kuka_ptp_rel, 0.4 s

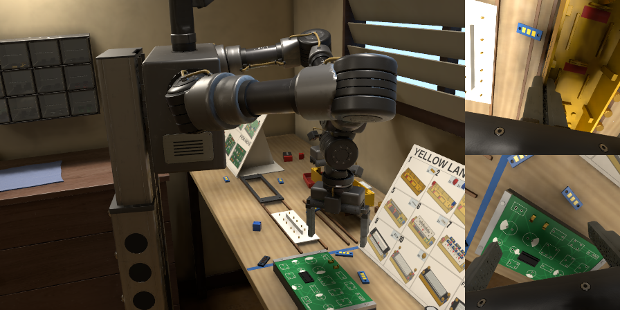R joints 106 46 -124 137 -67 -8 -61, 371 -303 879, 0 0 -100, 84 -55 0, 110. L joints 98 -2 -110 101 -69 4 114, 439 -3 875, -1 0 -100, 98 19 -1, 2. Torso joints 713. Base. Camera 89 -1251 1415, 5 95 -32, 100 -8 -6

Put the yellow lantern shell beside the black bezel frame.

R: PTP_REL {A1 -0.25, A2 0.14, A3 0.00, A4 -0.59, A5 0.15, A6 0.06, A7 -0.69}
L: PTP_REL {A1 -0.08, A2 0.03, A3 0.06, A4 -0.10, A5 0.01, A6 -0.11, A7 0.36}
L: GRIP(0.5)
SET_base({forward -39.4, left -3.2, turn_left 9.82})
